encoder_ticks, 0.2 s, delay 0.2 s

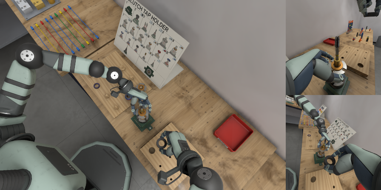R joints 170 66 38 107 54 -50 -55, 403 -253 269, -25 37 -90, 83 56 0, 17, tips 13 19 105, 13 59 106, 5 38 53, -8 37 47. L joints 117 18 53 92 -2 -26 -17, 474 -102 136, -50 -52 -69, -72 70 -1, 35, tips 13 -7 104, 12 -71 105, 6 -38 53, -8 -36 47. Torso joints 638. Base. Camera 325 -253 847, 28 26 -93, 63 -77 -3
3980,2793,2484,3269,2667,1478,1421,17,13,19,105,13,59,106,5,38,53,-8,37,47,3380,2257,2648,3100,2020,1757,1853,35,13,-7,104,12,-71,105,6,-38,53,-8,-36,47,638,0,0,2048

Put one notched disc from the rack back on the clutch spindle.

3980,2793,2484,3268,2667,1478,1421,2,15,39,99,16,39,99,5,38,53,-8,37,47,3352,2251,2633,3097,2006,1774,1831,20,13,-23,103,14,-55,104,6,-38,53,-8,-35,48,638,0,0,2048
